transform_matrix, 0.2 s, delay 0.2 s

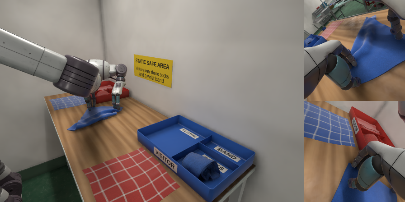R 561 168 27, 0 0 -100, 49 87 0, 39, tips 22 28 153, 30 87 154, 6 88 154. L 715 67 28, -1 0 -100, 56 83 0, 38, tips 21 -29 153, 30 -87 155, 6 -87 154. Base. Camera 282 -935 477, 55 75 -36, 81 -59 1
right matrix: -0.869 0.495 -0.005 0.561 0.495 0.869 0.000 0.168 0.004 -0.002 -1.000 0.027; gripper: 0.039; thumb: 0.022 0.028 0.153; index: 0.030 0.087 0.154; middle: 0.006 0.088 0.154
left matrix: -0.825 0.564 -0.008 0.715 0.564 0.825 -0.001 0.067 0.006 -0.005 -1.000 0.028; gripper: 0.038; thumb: 0.021 -0.029 0.153; index: 0.030 -0.087 0.155; middle: 0.006 -0.087 0.154
base: 0.000 0.000 0.000

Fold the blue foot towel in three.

right matrix: -0.869 0.495 -0.005 0.561 0.495 0.869 0.000 0.168 0.004 -0.002 -1.000 0.026; middle: 0.006 0.087 0.154
left matrix: -0.826 0.564 -0.007 0.715 0.564 0.826 0.000 0.067 0.006 -0.004 -1.000 0.026; thumb: 0.022 -0.028 0.153
